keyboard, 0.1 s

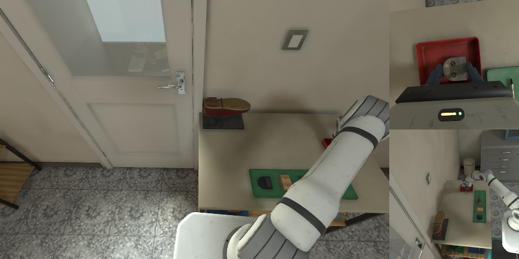R 736 781 499, 42 91 -3, -4 -1 -100, 58. Base. Head 5 50. Camera 820, 0 77 64, 100 0 0

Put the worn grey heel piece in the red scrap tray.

> f3 x6
